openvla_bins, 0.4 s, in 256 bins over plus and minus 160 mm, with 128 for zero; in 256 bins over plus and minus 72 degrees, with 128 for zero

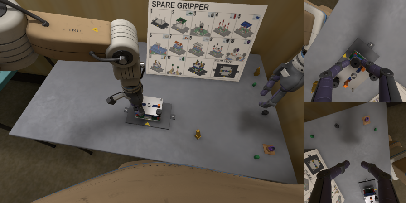R 367 -13 476, 0 50 87, -44 78 -45, 27, tips 0 -22 145, 0 22 146. L -64 25 578, 0 50 87, -55 -72 41, 27, tips 0 22 146, 0 -21 146. Base. Head -5 60. Camera 624, 0 -50 -87

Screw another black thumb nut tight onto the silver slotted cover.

128 128 128 128 128 128 55 128 128 128 128 128 128 128 128 128 128 84 53 43 128 125 128 128 131 128 128 128 128 128 128
